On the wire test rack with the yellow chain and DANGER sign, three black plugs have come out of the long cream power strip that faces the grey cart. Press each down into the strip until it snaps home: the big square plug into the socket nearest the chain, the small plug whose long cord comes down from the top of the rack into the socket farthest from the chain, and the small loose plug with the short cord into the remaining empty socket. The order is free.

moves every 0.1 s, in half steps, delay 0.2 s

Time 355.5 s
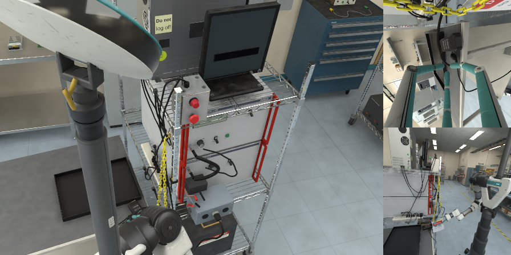C542 R449885505455544578467573440018t500485700i513508700m487507699e523826374

R507528497516490488500
R505520497
R502508499506496495500
hold
hold
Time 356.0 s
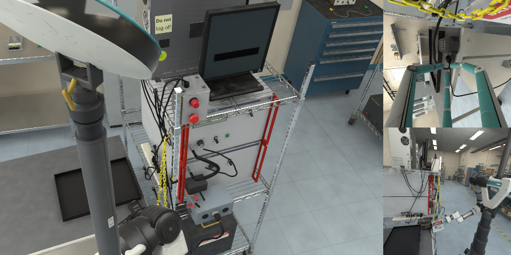C542 R451892504452539579480583447018t500485700i513508700m487507699e510828368

hold
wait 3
R497500499
hold
hold
hold
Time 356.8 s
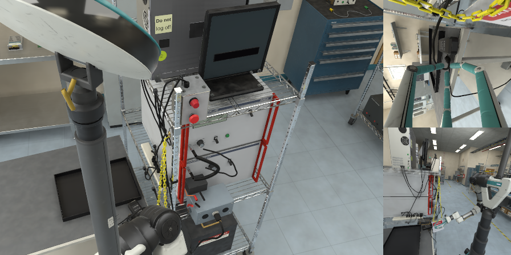C542 R451892504452539579482583448018t500485700i513508700m487507699e509828368

R495504504502498495500
R492508511506496488500
R489510514507494483500
R487512515507494481500
R486512513508492480500
